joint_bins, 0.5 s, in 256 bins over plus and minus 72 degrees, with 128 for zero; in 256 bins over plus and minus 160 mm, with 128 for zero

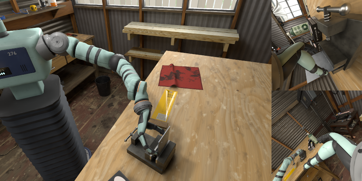R joints 47 66 -22 138 -135 54 -63, 393 -73 1393, 8 99 -13, 98 -10 -19, 81, tips 13 -10 103, 18 89 104, 3 90 105. L joints 36 64 -24 74 76 -34 -60, 637 485 1181, 71 49 -50, -58 82 -2, 69, tips 13 2 104, 18 -80 105, 4 -79 106. Torso joints 424. Camera 926 305 1643, -76 28 -59, 37 93 -3

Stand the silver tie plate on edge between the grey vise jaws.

128 128 128 128 128 128 128 255 128 128 128 128 128 128 128 128 128 125 130 130 135 122 127 137 255 128 131 127 128 124 127 128 123 128 128
